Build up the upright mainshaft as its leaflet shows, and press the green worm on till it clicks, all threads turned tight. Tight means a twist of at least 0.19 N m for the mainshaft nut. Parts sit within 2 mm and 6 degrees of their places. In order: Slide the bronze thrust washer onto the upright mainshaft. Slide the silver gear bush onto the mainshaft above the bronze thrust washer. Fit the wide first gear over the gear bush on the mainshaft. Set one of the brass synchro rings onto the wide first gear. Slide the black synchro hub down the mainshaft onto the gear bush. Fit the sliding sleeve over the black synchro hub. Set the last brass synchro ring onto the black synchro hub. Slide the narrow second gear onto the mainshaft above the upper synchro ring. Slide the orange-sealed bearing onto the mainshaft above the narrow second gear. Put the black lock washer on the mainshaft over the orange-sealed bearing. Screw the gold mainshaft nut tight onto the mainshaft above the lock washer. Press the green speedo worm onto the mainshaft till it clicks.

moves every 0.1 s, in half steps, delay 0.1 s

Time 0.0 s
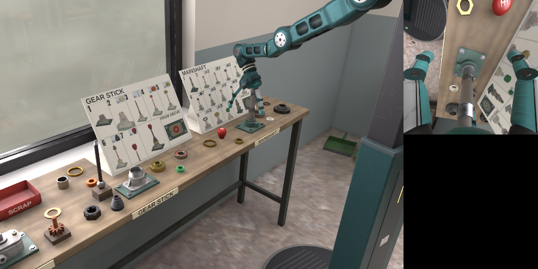C528 R560657620500600500445500583148t500416653i573542653m427542653e587574586

hold
R500500500500494500500t500506500i495497500m505497500
R499500498500486500500t500512500i490494500m510494500
R497500500500474500500t500511500i490494500m510494500
R497500500500466500500t500509500i491495500m509495500
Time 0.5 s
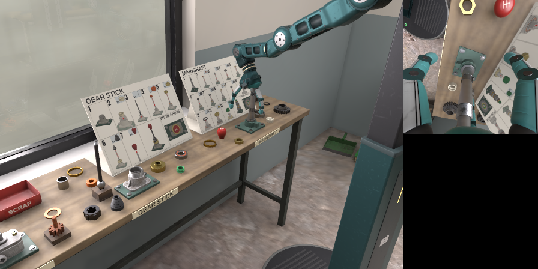C528 R560657620500600500437500578130t500427653i564537653m436537653e586574585

R494500499500462500500t500506500i491495500m509495500
R491500494500462500500t500505500i491495500m509495500
R489500491500462500500t500505500i491495500m509495500
R487502489500460500500t500507500i491495500m509495500
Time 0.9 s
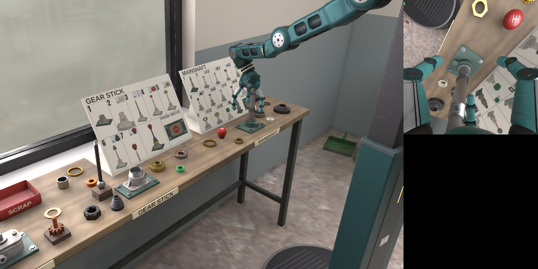C528 R558657619499600500418500557110t500434653i553531653m447531653e584575582

R485500489502460499500t500508500i491495500m509495500
R481500487502462499500t500508500i490494500m510494500
R478500484500462500500t500508500i490494500m510494500
R475500483500462500500t500508500i496498500m504498500
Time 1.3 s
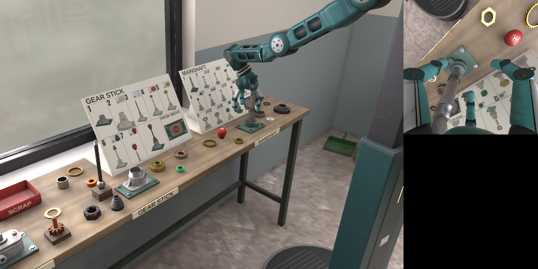C528 R555657616500600500405500532086t500444653i542524653m458524653e581578577

R474500482500460500500t500508500i496498500m504498500
R475496479500460500500t500509500
R472494476500462500500t500503500i493496499m507496499
R472494476500462500500t500513497i480489494m520489494
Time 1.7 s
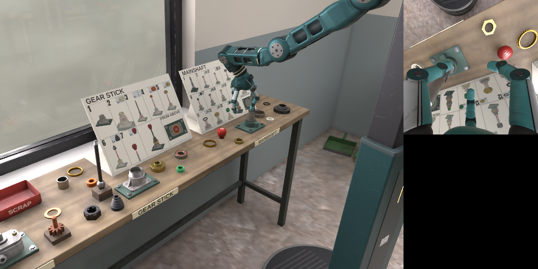C528 R549657612500600499400500504073t500453653i538522653m462522653e580582571

R470488482500462500500t500502500i499499500m501499500
R466482490500462500500t500501500i506503501m494503501
R461474501500460500500
R458468511501460502500
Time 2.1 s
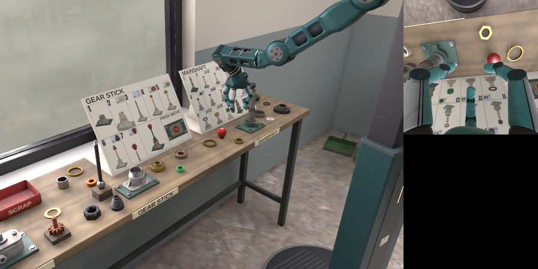C528 R542653610500600499403500475068t500456652i536521652m464521652e577582567

R458466513501462502500
R461468514500462500500
R463470514500462500500
R466472515500460500500
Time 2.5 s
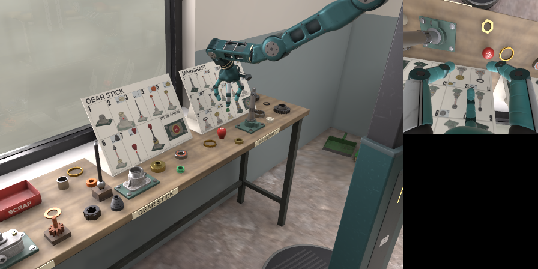C528 R534646613500600499414500449071t500456652i538522652m462522652e572577567

R471476514500460500500
R475480513500462500500
R481484514501462502500
R486486515501462502500
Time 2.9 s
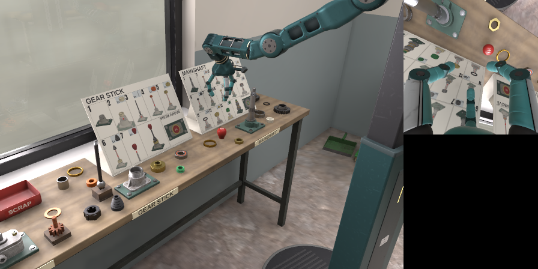C528 R528642616500600499432500427071t500456652i538522652m462522652e571575567

R491490514501462502500
R491490514500462500500
R488488514500460500500
R482482516500460500500
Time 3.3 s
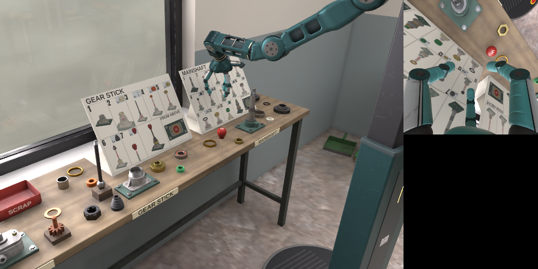C528 R526639619500600499455500411071t500456652i538522652m462522652e572578567

R477480516501462502500
R473480517501462502500
R476486515500466500500
R482490513500474500500
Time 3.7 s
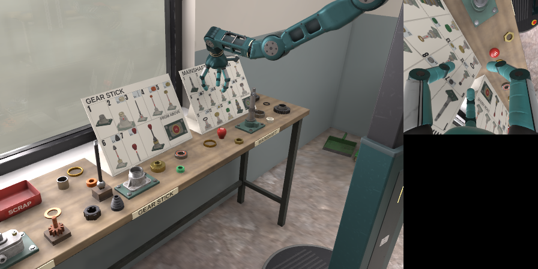C528 R521636622500600500481500402071t500456652i538522652m462522652e572576568

R491494509501484502500
R495498504
hold
hold
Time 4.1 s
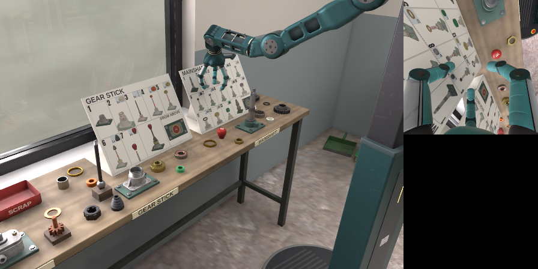C528 R520635623500600500488500401071t500456652i538522652m462522652e572576568

hold
B500500502
B500500507
B500500515
B500500523
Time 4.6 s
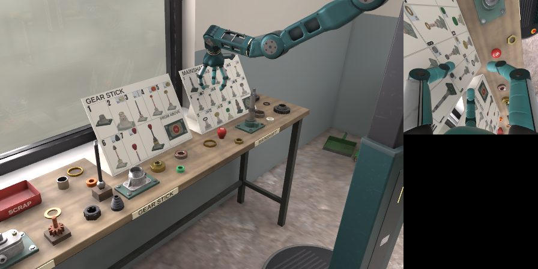C528 R518635621500600500490500401071t500456652i538522652m462522652e571576567

R499500498 B500500531
B500500538
R498500497 B500500545
B500500551
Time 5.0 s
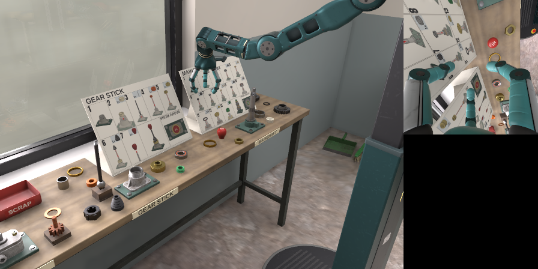C528 R507635607500600500500500400071t500456652i538522652m462522652e565576559

B500500557
B500500563
B500500568
B500500572
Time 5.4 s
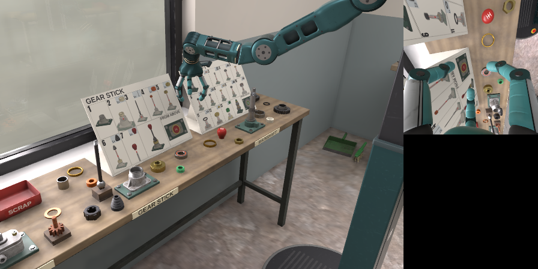C528 R492635582500600500518500402071t500456652i538522652m462522652e558576545

B500500576
R500498497 B500500580
B500500583
B500500585
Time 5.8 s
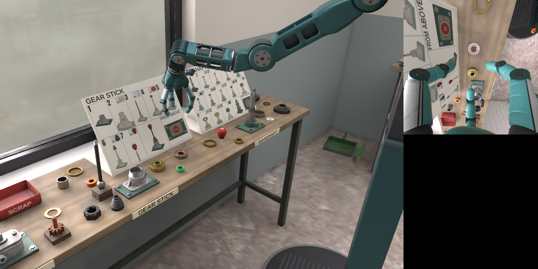C528 R479635546500600500540500408071t500456652i538522652m462522652e553576525

B500500586
B500500588
R500500500 B500500588
B500500587
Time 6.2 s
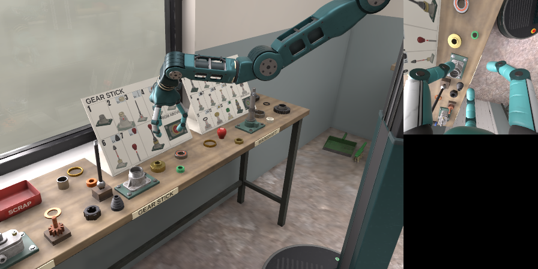C528 R476635504500600500562500421071t500456652i538522652m462522652e552576503

B500500585
B500500584
B500500581
B500500578
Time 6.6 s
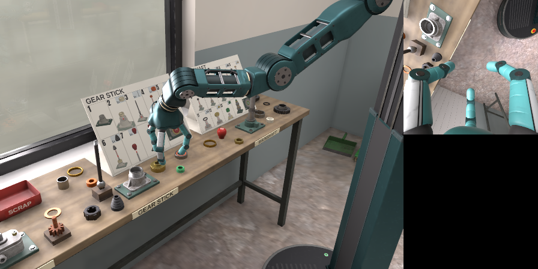C528 R483635465500600500579500439071t500456652i538522652m462522652e557576481

B500500574
R500500503 B500500570
B500500564
B500500558
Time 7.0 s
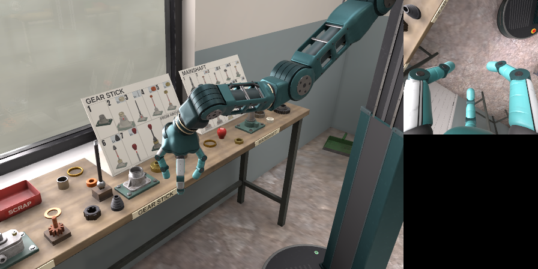C528 R496635434500600500590500456071t500456652i538522652m462522652e565576465

B500500552
B500500546
B500500539
R498500501 B500500533
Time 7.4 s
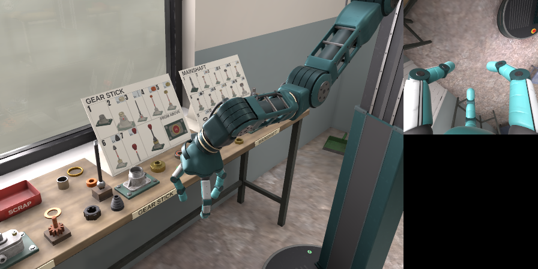C528 R508635414500600500595500469071t500456652i538522652m462522652e572576455

B500500525
B500500518
R498500504 B500500509
B502500503
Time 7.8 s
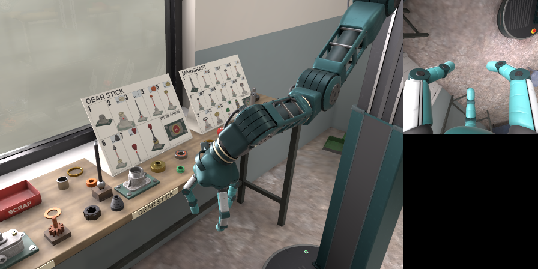C528 R513635407500600500597500475071t500456652i538522652m462522652e575576451

B508500500
B518500499
B529500499
B539500500
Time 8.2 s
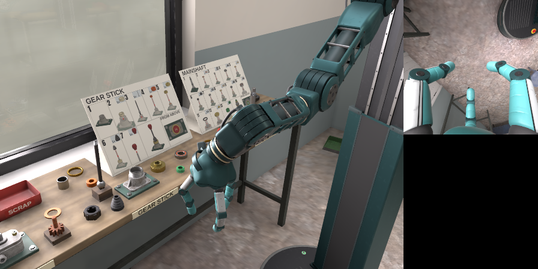C528 R508634405499600500597501474071t500456652i538522652m462522652e569576449

B548500500
B556500500
B562500499
B566500500
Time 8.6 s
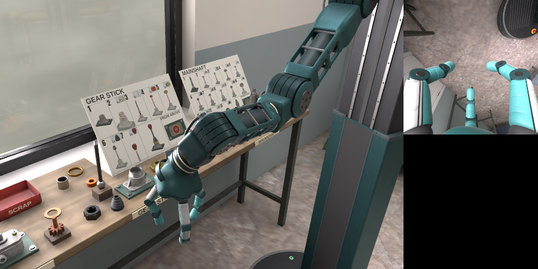C528 R487635395500600500597500474071t500456652i538522652m462522652e549576439

B569500500
B571500500
B571500499
B568500500
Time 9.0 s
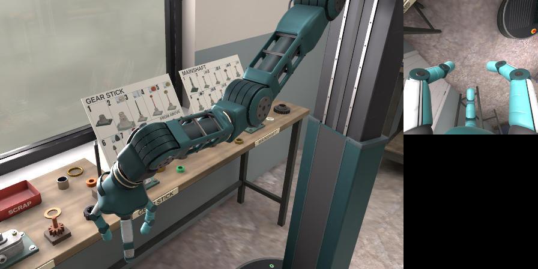C528 R460635382500600500597500474071t500456652i538522652m462522652e522576426

B564500500
B560500500
B554500500
B545500500
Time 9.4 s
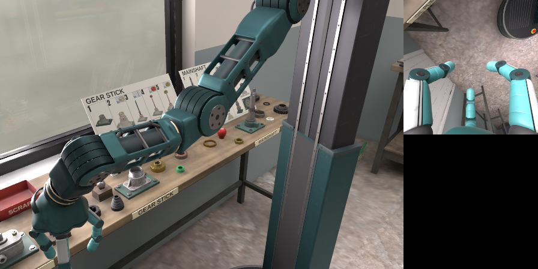C528 R437635371500600500597500474071t500456652i538522652m462522652e499576415

B536500500
B526500499
B516500500
B506500499
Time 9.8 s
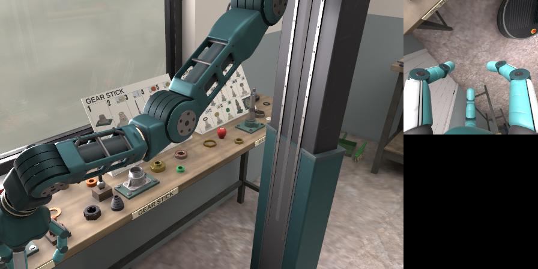C528 R426635366500600500597500474071t500456652i538522652m462522652e489576410

B501500492
B499500480
B499500466
R497502502 B500500454
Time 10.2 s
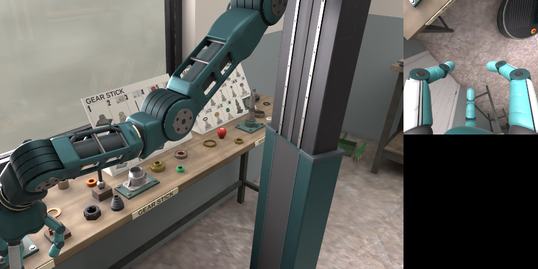C528 R422635373500600500595500469071t500456652i538522652m462522652e486576414

R494502502 B500500443
R495500504 B500500435
B500500428
R502498503 B500500423
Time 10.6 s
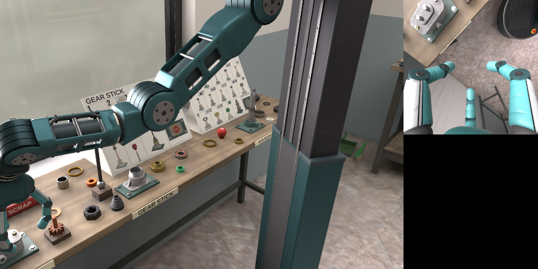C528 R406635399500600500588500453071t500456652i538522652m462522652e476576427

B500500420
B500500420
B500500422
B500500425
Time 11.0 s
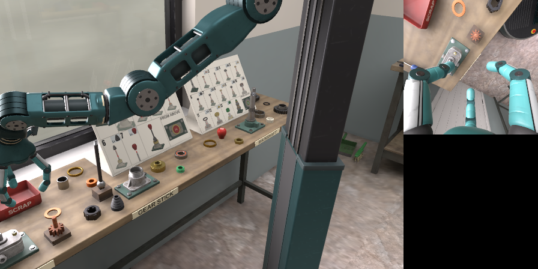C528 R393635435500600500575500434071t500456652i538522652m462522652e469576446

B500500432
B500500440
B500500450
R500500497 B500500461
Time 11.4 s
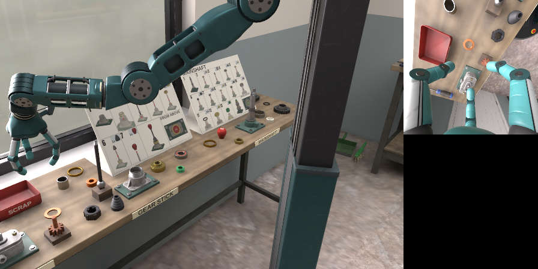C528 R390635464500600500562500421071t500456652i538522652m462522652e466576462

B500500474
R499500496 B500500487
R499498496
hold
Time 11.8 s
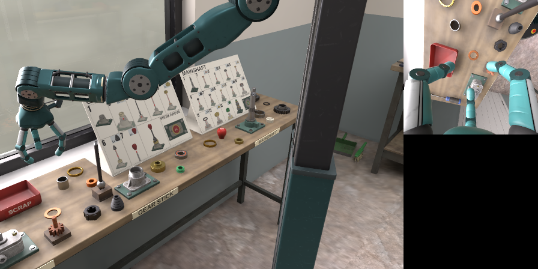C528 R389635472500600500558500418071t500456652i538522652m462522652e465576466

R502500499
hold
hold
hold
R503500488
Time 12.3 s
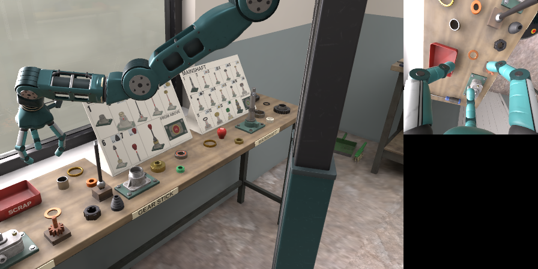C528 R390635472500600500558500418071t500456652i538522652m462522652e465576466

R504500475
R505500469
R504500475
R504500485
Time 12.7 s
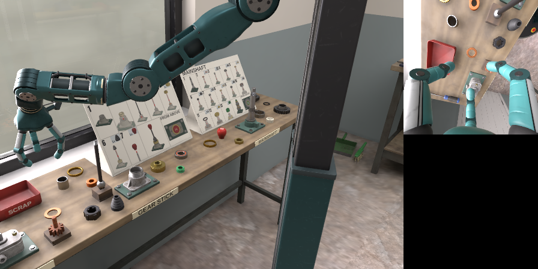C528 R390635467500600500558500418071t500456652i538522652m462522652e466576463

hold
hold
hold
hold
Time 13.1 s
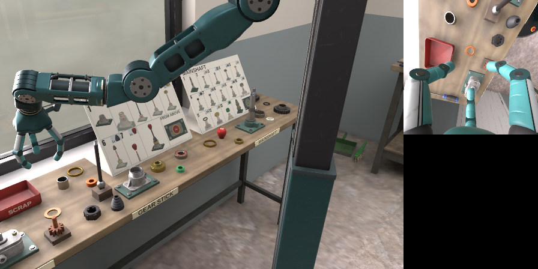C528 R391635466500600500558500418071t500456652i538522652m462522652e466577463

hold
R500506500e500506500
R500518500e500518500
R500530500e500532500
R500540500e500542500
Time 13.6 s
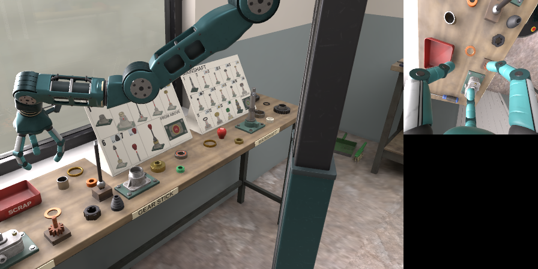C528 R391638466500600500558500418071t500456652i538522652m462522652e466580463

R500550500e500544500
R500554500e500542500
R500548500e500542500
R500546500e500542500
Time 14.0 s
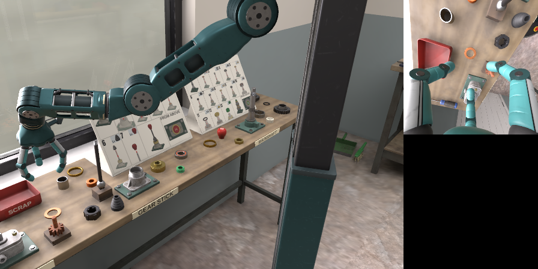C528 R391648466500600500558500418071t500456652i538522652m462522652e466589463

R500542500e500542500
R500540500e500542500
R500540500e500544500
R500542500e500544500
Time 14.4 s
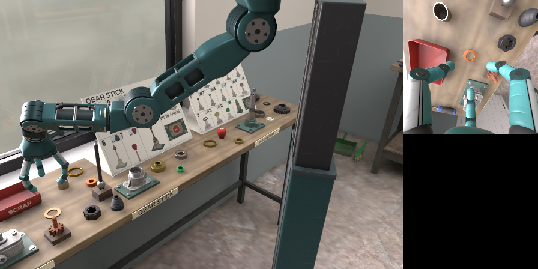C528 R391657466500600500558500418071t500456652i538522652m462522652e466598463

R500544500e500544500
R500544500e500544500
R500544500e500544500
R500542500e500544500
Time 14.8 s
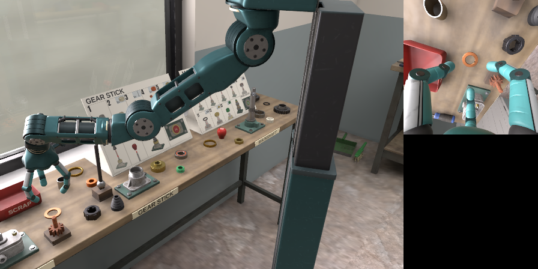C528 R391666466500600500558500418071t500456652i538522652m462522652e466607463

R500542500e500544500
R500542500e500544500
R500536500e501544502
R500524500e501538502
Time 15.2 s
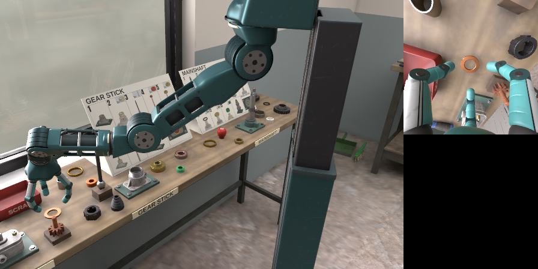C528 R391675466500600500558500418071t500456652i538522652m462522652e466616463

hold
hold
hold
hold
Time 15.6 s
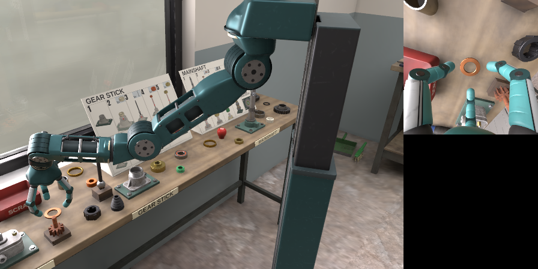C528 R391677466500600500558500418071t500456652i538522652m462522652e466619463

hold
hold
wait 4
R500518503t500505500i496498500m504498500
R499536506
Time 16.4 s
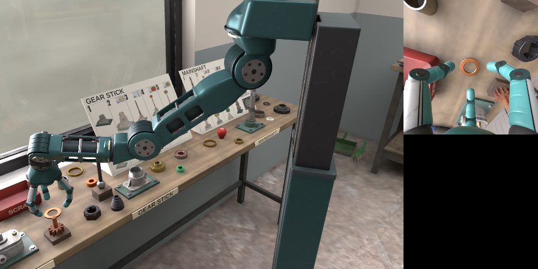C528 R391678466500600500558500418070t500457652i537522652m463522652e466619463

R500536507t500505500i496498500m504498500
R500524503500498500500t500504500i496497500m504497500
R500512500t500504499i495497499m505497499
Rt500513497i484491495m516491495
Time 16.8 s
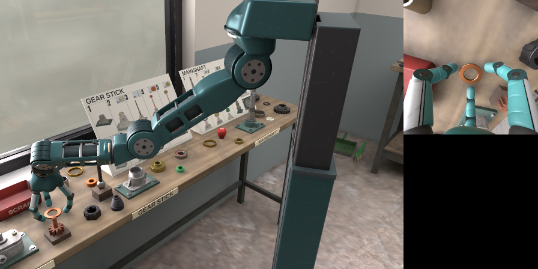C528 R391684467500600500558500419058t500463652i532519652m468519652e465618463

Rt500502499i497498499m503498499
Rt500498501i503501501m498501501
Rt500494502m493504503
hold
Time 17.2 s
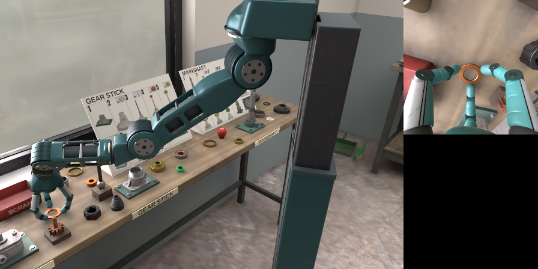C528 R391684467500600500559500419052t500465652i530517652m471517652e466618463

hold
R500504500
R500506500
Rm498501500
hold
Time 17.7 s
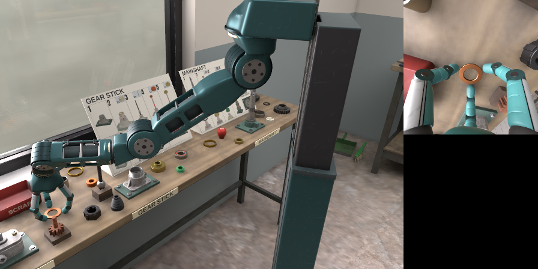C528 R391684466500600500559500419054t500465652i531518652m470518652e465618463

hold
Rm498501501
Ri500500501m498501501
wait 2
R500504500t500505500i496498500m503498500
R500502500m504498500
Rt500505500i496497500
Rt500505500i496498500m504498500
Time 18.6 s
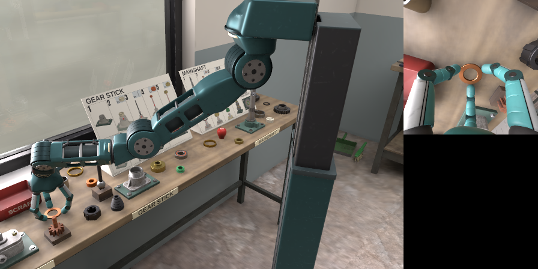C528 R391684466500600500559500419047t500469652i528516652m472516652e465618463

Rt500505500i496498500m504498500
Rt500505500i496498500m504498500
Rt500500499i499499500m499500500
R500502500t500504498i496498498m504498498
R501498502t500506498i493496497m507496497
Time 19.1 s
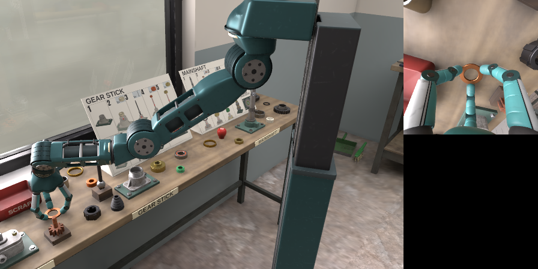C528 R391684467500600500559500419041t500473652i525515652m474515652e465618463

R503476510500498500500
R506452523502494499500t500504499
R515432544500490500500t500504499i495497499m505497499
R521424564500486500500t500504499i495497499m505497499
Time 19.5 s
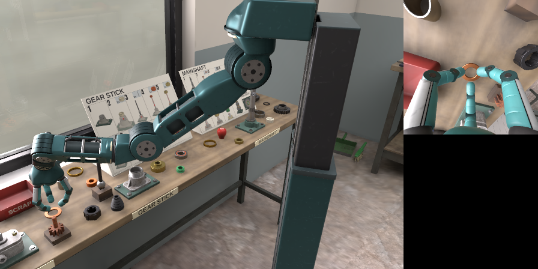C528 R392675471500600500562500421026t500479651i518511650m481511650e468622466

R523436562500488500500t500500502i501501503m499501503
R512466533t500500502i501501503m499501503
Rt500501502i500500503m500500503
Rt500504501i497498501m503498501
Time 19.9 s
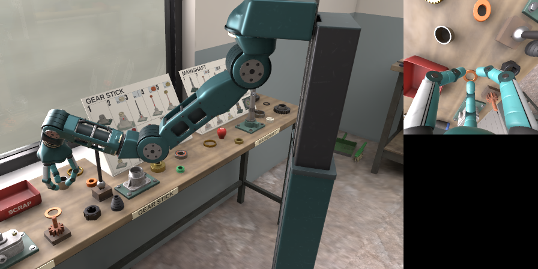C528 R395667479500600500566500425025t500480652i518510653m481511652e471626470

R499500498500500500500t500505500i495497500m504497500
Rt500505500i495497500m505497500
Rt500505500i495497500m505497500
Rt500505500i495497500m505497500
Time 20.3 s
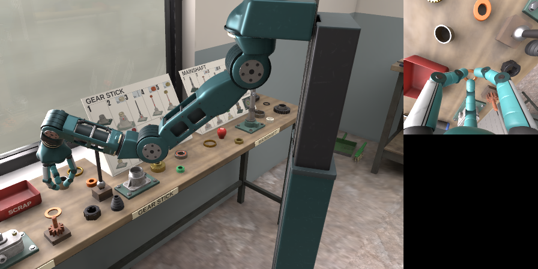C528 R395667479500600500566500425013t500486653i513507653m487508653e471626470

Rt500505500i495497500m505497500
Rt500505500i494497500m505497500
Ri497498500m503498500
R497508490500502500500t500492500i506503499m495503499
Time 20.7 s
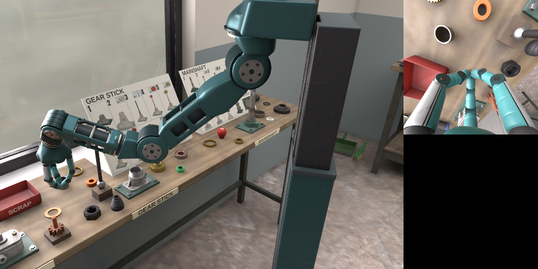C528 R395667479500600500566500425001t500492653i508504654m492505653e471626470

R492520476500506500500t500486499i511507499m489506499
R487532462500508500500t500482499i516509499m485509499
R483538453500510500500t500482500i517510500m483510500
R484536455500510500500t500482500i517510500m483510500
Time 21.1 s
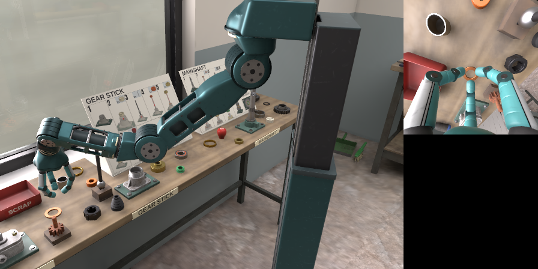C528 R393673472500600500562500421035t500473652i522513652m478513652e469623467

R485532459500508500500t500486500i513508500m487507500
R491522474500506500500t500492500
R496510488
hold
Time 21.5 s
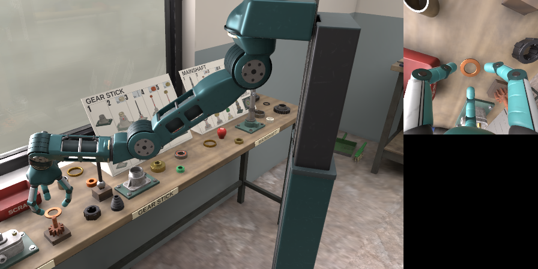C528 R390678466500600500558500419063t500460652i535520652m466520652e466618463

hold
hold
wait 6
R501516502t500503500i497498500m502499500
R502530503t500502500
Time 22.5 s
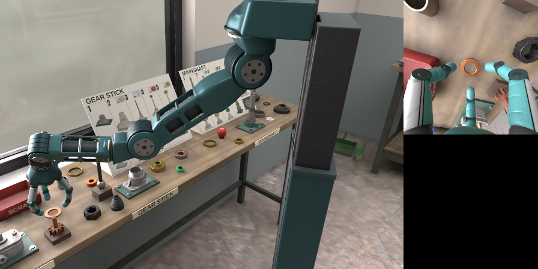C528 R390678466500600500558500419064t500460652i535520652m465520652e466618463

R501534504t500506499i493496499m507496499
R500526503t500502500i498499500m503499500
Rt500503499i496498499m503498499
R500504500t500500501i501501501m499500501
